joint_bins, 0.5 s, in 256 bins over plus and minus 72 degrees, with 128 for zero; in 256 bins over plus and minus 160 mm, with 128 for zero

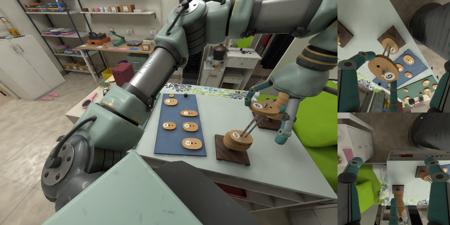R joints 143 44 -117 72 -119 148 55, 465 -369 431, 0 0 -100, 0 100 0, 142, tips 0 -82 147, 71 41 147, -71 41 147. L joints 116 11 -90 86 -109 121 -123, 472 1 299, 4 4 -100, -92 -38 -5, 130, tips 0 112 126, 46 -27 146, -46 -27 147. Torso joints 309. Base. Head 43 45. Camera 85 53 547, 51 48 -71, 68 -73 0

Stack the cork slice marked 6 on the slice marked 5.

128 128 128 128 128 128 128 255 128 128 128 128 128 128 128 128 128 125 129 128 132 127 125 132 205 128 128 128 128 128 128 128 128 128 128 128 128 128 128 128
